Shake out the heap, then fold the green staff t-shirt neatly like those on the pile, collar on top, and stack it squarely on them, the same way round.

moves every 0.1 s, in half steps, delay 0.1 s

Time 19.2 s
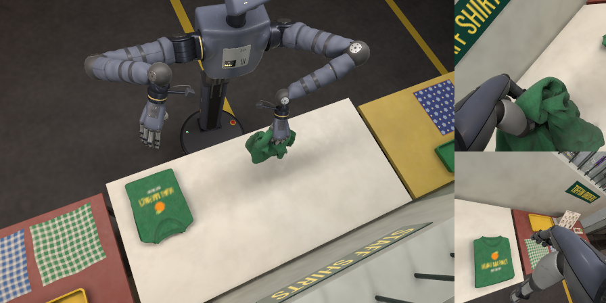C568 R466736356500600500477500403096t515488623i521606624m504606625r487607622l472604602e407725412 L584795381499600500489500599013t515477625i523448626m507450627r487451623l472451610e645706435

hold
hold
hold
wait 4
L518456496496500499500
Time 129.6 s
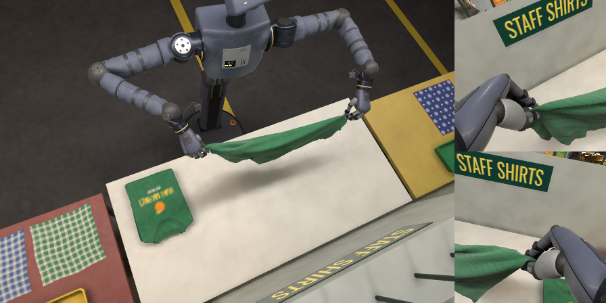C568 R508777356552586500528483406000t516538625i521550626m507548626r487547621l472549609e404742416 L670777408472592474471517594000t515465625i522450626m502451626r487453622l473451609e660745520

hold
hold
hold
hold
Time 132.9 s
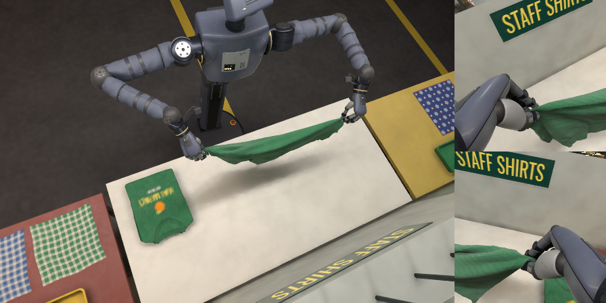C568 R508788356552586500528483406000t516537625i521550626m507548626r487547621l472549609e404751416 L670788407472592474471517594000t515465625i522450626m502451626r487453622l473451609e660755520

R498530500e498530502 L500530502e500532500
R500532502e498530502 L500532502e500532502
R500532502e500532500 L500532500e500532500
R500528500e500532500 L500530500e500532500
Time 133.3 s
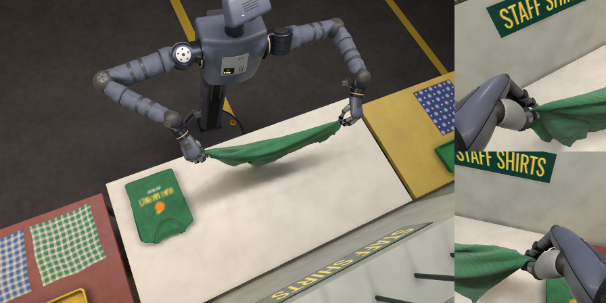C568 R508794356552586500528483406000t516537625i521550626m507548626r487547621l472549609e404758416 L670794408472592474471517594000t515465625i522450626m502451626r487453622l473451609e660762520

R500528500e500530500 L500528500e500530500
R498530500e500528500 L500530500e500528500
R498530500e498530502 L500528500e500530500
R500526500e500530500 L500526502e500530500
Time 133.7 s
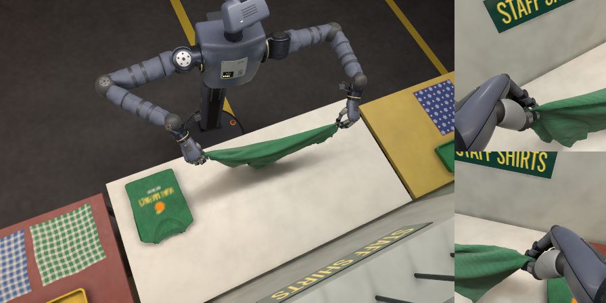C568 R508802356552586500528483406000t516537625i521550626m507548626r487547621l472549609e404765416 L670802407472592474471517594000t515465625i522450626m502451626r487453622l473451609e660769520

R500528500e500528500 L500526502e500528502
R500530500e500530500 L500532500e500530500
R500528500e498530502 L498530500e502532500
R500522500e498532500 L500520500e500534500
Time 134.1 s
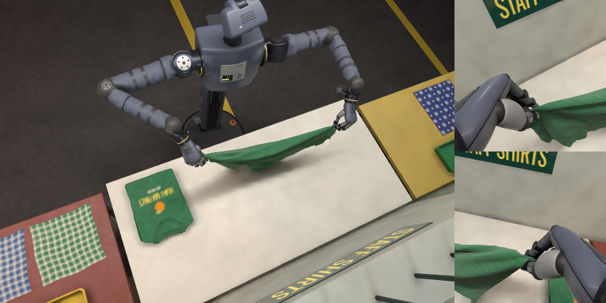C568 R508808356552586500528483406000t516537625i521550626m507548626r487547621l472549609e404772416 L670808408472592474471517594000t515465625i522450626m502451626r487453622l473451609e660775520

Re498522502 Le502520500
hold
hold
hold
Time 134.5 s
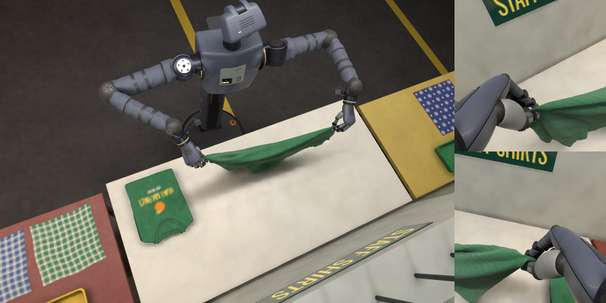C568 R508809356552586500528483406000t516537625i521550626m507548626r487547621l472549609e404774416 L670809407472592474471517594000t515465625i522450626m502451626r487453622l473451609e660778520

hold
hold
hold
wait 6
R506512473496498501500 L504510483
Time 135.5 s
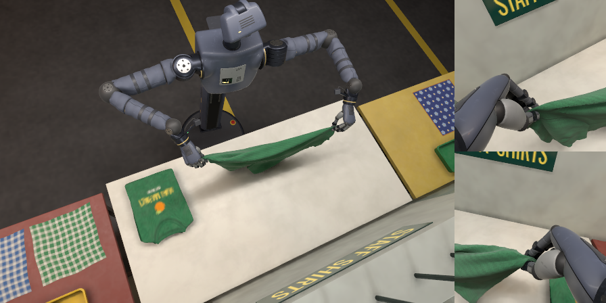C568 R508809356552586500528483406000t516537625i521550626m507548626r487547621l472549609e404774416 L670810407472592474471517594000t515465625i522450626m502451626r487453622l473451609e660778520

R513524446492496499500 L509522464
R515530435492498499500 L512528454
R515532435492498501500 L510528454
R514532440492498501500 L509528460
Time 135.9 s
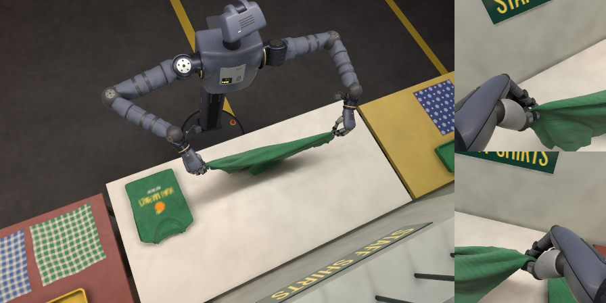C568 R511815345552586497530478407000t516537625i521550626m507548626r487547621l472549609e409780408 L672814400471592475472517594000t515465625i522450626m502451626r487453622l473451609e663774512

R512532444492498499500 L507528465500500498500
R513532446490498499500 L507528467
R512534444490498501500 L507528467
R512536444492498501500 L505532467
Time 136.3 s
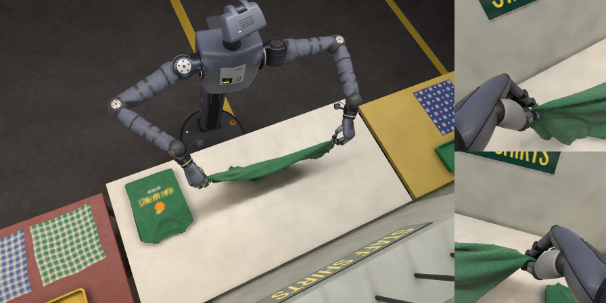C568 R514822332551585492532473409000t516538625i521550626m507548626r487547621l472549609e415786401 L674821392472593475472517594000t515465625i522450626m502451626r487453622l473451609e666771503

R513538446492498501500 L505532467
R511540450490498501500 L504532471
R511538452490498499500e529516476 L502532473498498500500
R511538452492498499500 L502534473498498498500
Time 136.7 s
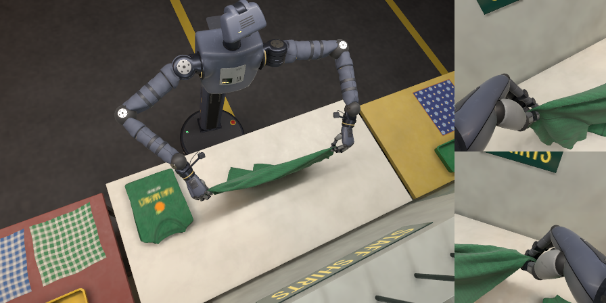C568 R516831319551585488534467412000t516538625i521550626m507548626r487547621l472549609e421790395 L674828385472593475472517594000t515465625i522450626m502451626r487453622l473451609e668770495

R511540452492498499500 L502534473496496499500
R510546454492498499500 L501536476496496499500
R510548454492498501500 L501538476e503500467
R510546454492498501500 L499540476498498498500e503500463
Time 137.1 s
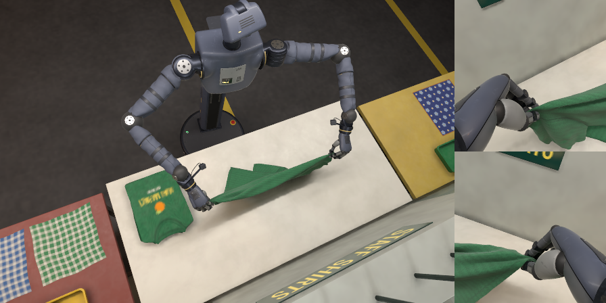C568 R519842307551585484536462415000t516538625i521550626m507548626r487547621l472549609e429794390 L675837378473592472470520593000t515465625i522450626m502451626r487453622l473451609e669770487

R510548456494500499500 L499540478496496499500e501504465
R511550460494500499500 L499538478496496499500
R509548460492498499500 L497538480498496498500
R506548459492500501500 L497540480
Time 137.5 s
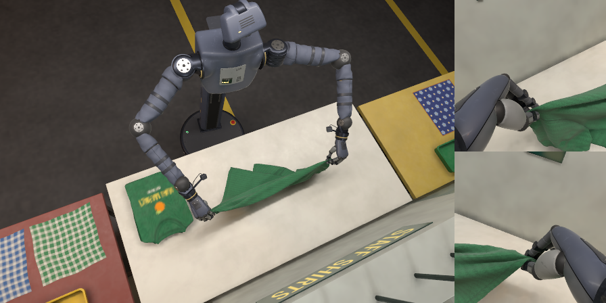C568 R522853299552583480537457418000t516538625i521550626m507548626r487547621l472549609e440790381 L674846373475592469467522592000t515465625i522450626m502451626r487453622l473451609e669772480

R504552455492500501500 L497544480498498498500
R507562461494498501500 L495544480496496499500
R507560461492498501500 L493544481
R507560465492500501500 L494544485496498499500
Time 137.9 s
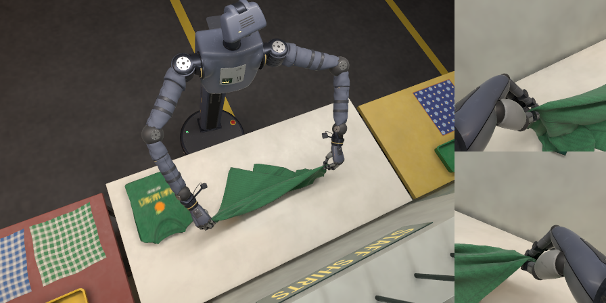C568 R523865289552582476538453421000t516538625i521550626m507548626r487547621l472549609e457792375 L673856368476591467466524591000t515465625i522450626m502451626r487453622l473451609e668779474

R506558469494500501500 L494544487496496499500
R505540477494500501500 L495532493
R503516490496500501500 L497512496
hold
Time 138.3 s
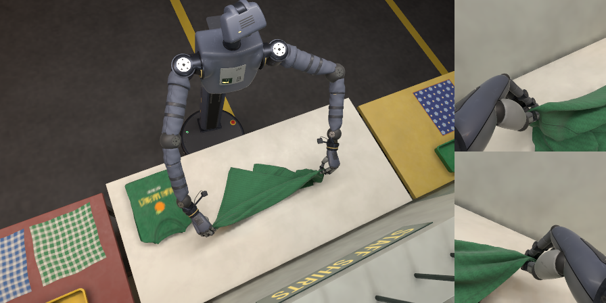C568 R525874284552581474539450423000t516538625i521550626m507548626r487547621l472549609e471802376 L673863366477591465464526590000t515465625i522450626m502451626r487453622l473451609e667785472

hold
hold
hold
hold
